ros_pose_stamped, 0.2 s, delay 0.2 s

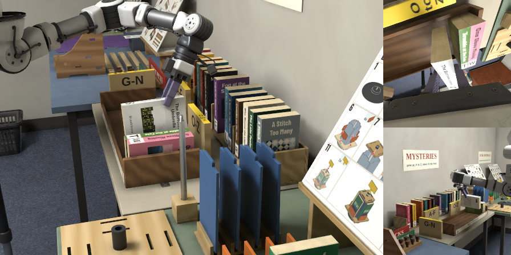R 654 -189 176, -48 -11 -87, -2 -99 14, 34. Base. Camera 355 -1510 630, 25 89 -37, 96 -28 -2
pose: {position: {x: 0.6538, y: -0.1888, z: 0.1762}, orientation: {x: 0.967, y: -0.029, z: -0.245, w: 0.066}}
gripper: {position: 0.0339}
base: {forward: 0.0000, left: 0.0000, turn_left: 0.000}

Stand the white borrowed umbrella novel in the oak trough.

pose: {position: {x: 0.6502, y: -0.1923, z: 0.1475}, orientation: {x: 0.963, y: -0.033, z: -0.258, w: 0.074}}
gripper: {position: 0.0248}
base: {forward: -0.0001, left: 0.0002, turn_left: 0.000}
